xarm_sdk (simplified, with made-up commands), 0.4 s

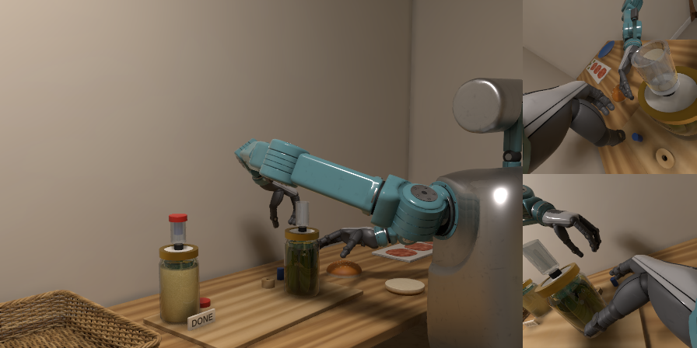R 501 236 114, -25 91 -34, 97 26 0, 96, tips 16 -12 123, 21 104 125, 4 106 126. L 579 337 185, 3 0 -100, -29 96 -1, 43, tips 15 -18 124, 21 -76 125, 4 -76 125. Base. Camera -959 930 529, 94 -32 -13, -32 -95 -1
right.set_servo_cartesian([501.0, 235.6, 114.3, -179.8, -69.9, 104.9])
right.set_gripper_position(850)
right.move_thumb(15.5, -12.1, 123.0)
right.move_index(21.4, 104.3, 124.7)
right.move_middle(4.4, 106.1, 125.6)
left.set_servo_cartesian([578.8, 336.6, 185.0, -179.3, 1.5, -163.0])
left.set_gripper_position(383)
left.move_thumb(14.8, -17.5, 124.1)
left.move_index(21.2, -75.7, 125.0)
left.move_middle(4.4, -75.8, 125.0)
base.move(0.0, 0.0, 0.0)

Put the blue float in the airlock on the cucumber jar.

right.set_servo_cartesian([500.9, 235.6, 114.3, -179.8, -69.9, 104.9])
right.move_thumb(15.4, -12.4, 123.3)
right.move_index(21.5, 105.3, 124.7)
right.move_middle(4.4, 106.1, 125.7)
left.set_servo_cartesian([603.6, 339.8, 95.7, -180.1, 2.8, -162.0])
left.set_gripper_position(386)
left.move_thumb(15.0, -17.6, 124.1)
left.move_index(21.8, -75.6, 125.0)
left.move_middle(4.5, -75.7, 125.0)
base.move(-0.1, -0.1, 0.0)
